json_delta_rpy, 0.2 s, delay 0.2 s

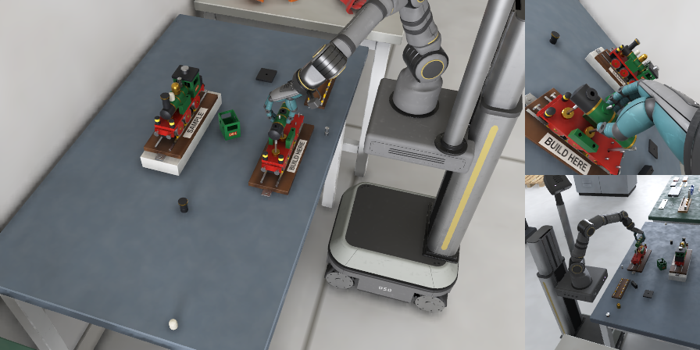R 383 359 163, 0 0 -100, 100 -2 0, 25, tips 13 21 104, 21 59 105, 5 59 105. Base. Camera 117 1343 1061, 21 -64 -74, -95 -30 -1

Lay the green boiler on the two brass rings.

{"arm": {"position": {"x": 0.2, "y": -0.7, "z": 0.2}, "grip": 0.13}}
